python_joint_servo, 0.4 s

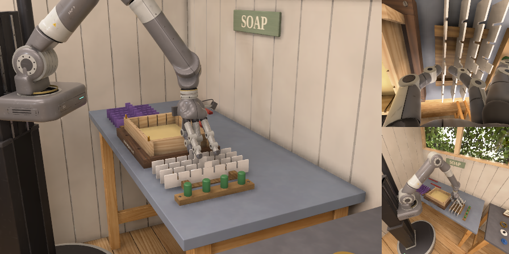R joints -6 37 0 108 -20 37 59, 599 32 74, 7 -9 -99, 59 -80 11, 14, tips 0 -20 176, 30 122 159, 0 17 178, -30 121 160. Torso joints 799. Base. Camera 886 -1234 575, -21 93 -31, 98 22 -2
arm.servo_j([-0.110, 0.650, -0.002, 1.882, -0.347, 0.646, 1.030])
arm.gripper.move(0.014)
arm.move_thumb(0.000, -0.020, 0.176)
arm.move_index(0.030, 0.122, 0.159)
arm.move_middle(0.000, 0.017, 0.178)
arm.move_ring(-0.030, 0.121, 0.160)
torso.move(0.799)
base.move(0.000, 0.000, 0.000)

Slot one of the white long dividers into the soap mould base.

arm.servo_j([-0.110, 0.650, -0.002, 1.883, -0.346, 0.645, 1.030])
arm.gripper.move(0.004)
arm.move_thumb(0.000, -0.016, 0.176)
arm.move_index(0.030, 0.124, 0.157)
arm.move_middle(0.000, 0.012, 0.178)
arm.move_ring(-0.030, 0.125, 0.157)
